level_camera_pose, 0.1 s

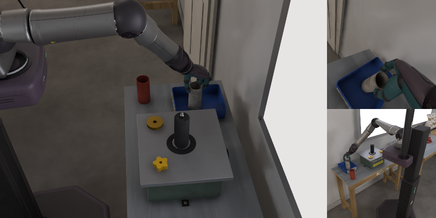R 113 989 1153, 0 100 0, 89 0 45, 46, tips 15 16 124, 24 76 125, 6 77 125, -10 43 56, -22 42 51. Camera 1098, -1 69 72, 100 1 0
R528747538500600500589500545046t500500500i500500500m500500500r500500500l500500500

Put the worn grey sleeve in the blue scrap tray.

R528748538500600500589500545049t500498500i500502500m500502500
